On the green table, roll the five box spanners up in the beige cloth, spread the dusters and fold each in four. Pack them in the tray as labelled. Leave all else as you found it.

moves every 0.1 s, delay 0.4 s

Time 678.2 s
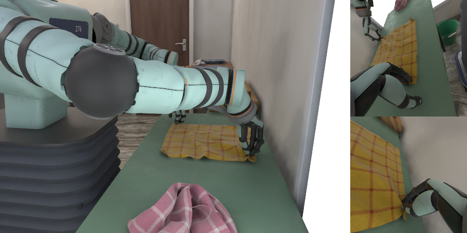C517 R543568402500600500581500558000t513537603i517547605m504543603e474512335 L496568476490598518450479584036t513485605i518437605m503436605e461513555

hold
R499499499t501509497i500491497
R499500499t501503499i500494498m500502501
R499500499501499500500t500495501i500500499m500505502
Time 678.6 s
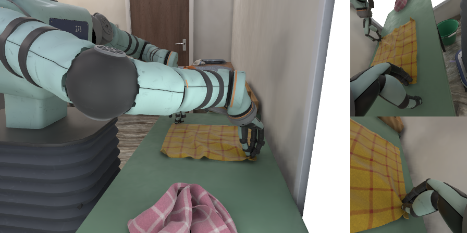C517 R543569402500600500581500558000t513537603i518547605m504543603e474512335 L496568476490598518450479584036t513485605i518436605m503436605e461513555

Rt500492502i500502500m500506502
R499499499t500490501i500504500m500508501
R499500499i500505501m500507501
R499500499t500495500i500504500
R499500498t500497500
R500500497t500495500i500504500m500503500
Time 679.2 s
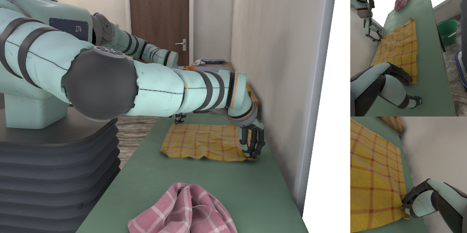C517 R543569401500600501581500559006t513531604i518549605m504549605e474512335 L496568476490598518450479584036t513485605i518436605m503436605e461513555

R500500497i500503500m500504500
R501500497t500494500i500504500m499505500
R501500497m499505500
R500500497t500493500i500505500m500506500
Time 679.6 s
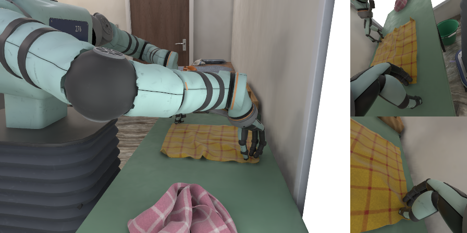C517 R544569401500600501581500559015t513526604i518553605m504553605e474513335 L496568476490598518450479584036t513485605i518436605m503436605e461513555

R500500497t500494501
R501500497t500493501i499506501m500506501
R501500497i499506501
R501500497t499492501i500507501m500505501
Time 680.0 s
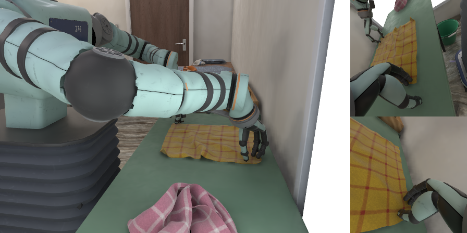C517 R544569400500600501581500559024t513521604i518557605m503558605e474513335 L496568476490598518450479584036t513485605i518436605m503436605e461513555

R501500496i500506500m500504500
R501500496t499492500i500507500m500505500
R501500497t499493500
R501500497m500502500
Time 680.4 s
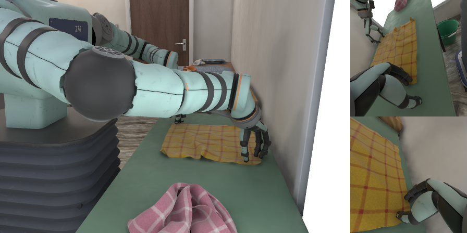C517 R545569399500600501581500559033t513517604i517561605m503563605e474513335 L496568476490598518450479584036t513485605i518436605m503436605e461513555

R500500498t499498500
Rt500508499i500496500m500498500
Rt500515498i500491499m500495499
Rt501517497i500489498m500495499
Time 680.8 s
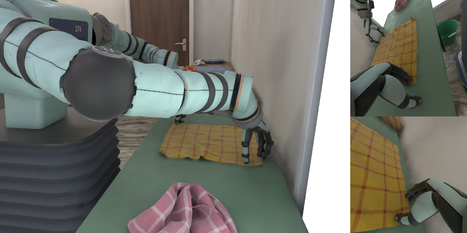C517 R546569398500600501581500559043t513512605i517567605m503568605e474512335 L496568476490598518450479584036t513485605i518436605m503436605e461513555

Rm500495499
Rt500504499i500496500m500496500
Rt499499501i500500501
Rt499496502
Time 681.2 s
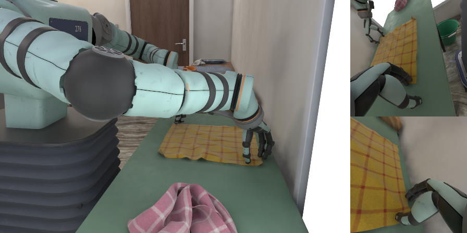C517 R546569398500600501581500559029t513521604i517561605m503564605e474512335 L496568476490598518450479584036t513485605i518436605m503436605e461513555

hold
hold
R499498500m500499501 L499497500
R498491500500501500500t500498501 L500491500499499500500
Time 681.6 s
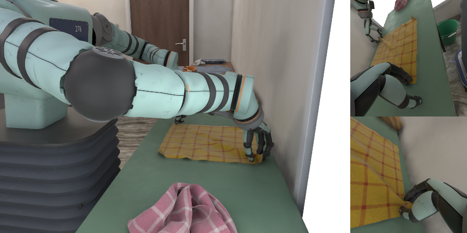C517 R546569398500600501581500559018t514528603i517556604m503560604e474513335 L496568476490598518450479584036t513485605i518436605m503436605e461513555

R498483499 L500485499498498500500
R498479499499501500500t500494501i500503501m500501500 L500482499498498499500
R497479500499502500500 L501483499499497499500t500501500i500499500m500499500
R492485501500506500500t500491500i500507500m500506500 L508487496498493498500
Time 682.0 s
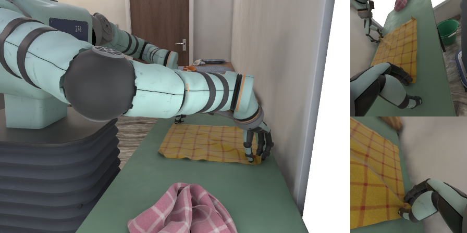C517 R546569398500600501581500559020t513525604i517557605m503559605e474512334 L496567476490598518450479584036t513485605i518436605m503436605e461512556

R487490502500511499500t500497500i500501500m500501500 L515491492498489498500t500502500i500498500m500498500
R484493503500512500500t500494500i500505500m500505500 L518493490498488498500
R484494503500512500500t500498500i500502500m500501500 L518494490497487497500t500502500m500498500
R484493503500512500500t500495500i500505500m500505500 L517493490497487497500t500502500i500498500m500498500
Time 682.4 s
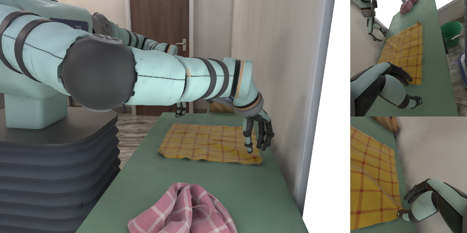C517 R545561398500600500583500556027t513520605i517559606m503560605e474507332 L497560476490598515445482582037t513485605i518436605m503436605e462508556

R483493503500512500500t500499500i500501500m500501500 L517493491498487497500t500502500
R484494503500513500500t500496500i500504500m500504500 L518493491498487497500t500503500i500498500m500498500
R484495503500513500500 L518494490498487497500
R484498503500512501500 L516499491498487497500
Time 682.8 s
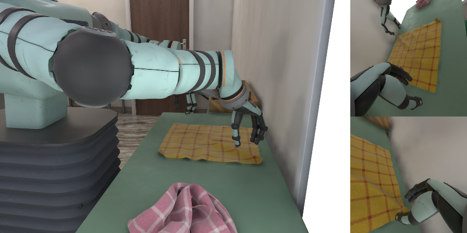C517 R539558400501600500592499540037t513515605i517564605m503564605e473506330 L505558471491599509430487570041t513487605i518434605m503434605e467512553

R484503503500512501500 L515503492499487497500
R483505504500512500500 L515504492499487497500
R483505504500512500500 L514505492499487497500
R484505503500512500500 L514505492500487497500
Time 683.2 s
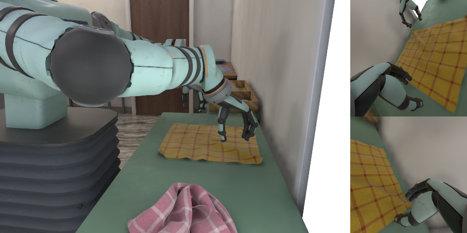C517 R531557401501600500598499519045t513511605i517568605m503568605e473506330 L515556467494600503415493553045t513490605i518432605m503432605e472516548

R484505503500512500500 L514505492500486497500
R484505503500512500500 L514505492499486497500
R485505503500511500500 L513504492499488498500
R490503502500507500500 L508501495500493498500
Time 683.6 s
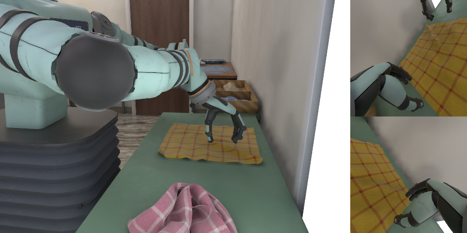C517 R524559403501600500600499500046t513510605i517568605m503569605e474509332 L522559463497600502406496535046t513490605i518432605m503431605e477521541

hold
hold
L498499500500500500500
R499499500 L499500500
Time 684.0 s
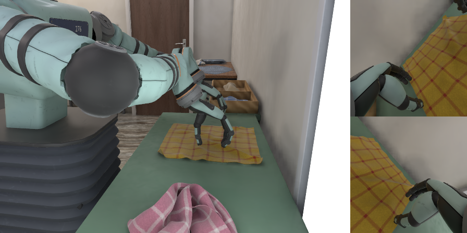C517 R519562404501600500599499484046t513510605i517568605m503569605e475512335 L528561460500600500402499518046t513490605i518432605m503431605e480526535

R499503500500500501500 L499504499
R499508500 L499508499
R499509500 L499509499500501500500
R499509500 L499509498
